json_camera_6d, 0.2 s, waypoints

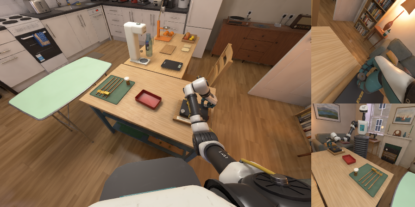R 357 13 741, -1 62 78, 100 7 -4, 21, tips 16 28 124, 24 64 126, 6 64 125, -10 40 65, -21 39 59. Base. Head -8 49. Camera 1425, 0 -62 -79
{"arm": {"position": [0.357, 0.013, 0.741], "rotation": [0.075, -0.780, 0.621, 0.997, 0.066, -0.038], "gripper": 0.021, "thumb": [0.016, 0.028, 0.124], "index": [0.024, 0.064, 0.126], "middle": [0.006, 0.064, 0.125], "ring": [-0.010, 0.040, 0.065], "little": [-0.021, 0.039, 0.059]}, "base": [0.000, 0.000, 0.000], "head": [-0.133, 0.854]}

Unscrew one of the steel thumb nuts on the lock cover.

{"arm": {"position": [0.357, 0.013, 0.740], "rotation": [-0.479, -0.688, 0.545, 0.878, -0.369, 0.305], "gripper": 0.004, "thumb": [0.015, 0.038, 0.122], "index": [0.023, 0.058, 0.124], "middle": [0.006, 0.059, 0.124], "ring": [-0.010, 0.040, 0.063], "little": [-0.021, 0.039, 0.057]}, "base": [0.000, 0.000, 0.000], "head": [-0.134, 0.854]}
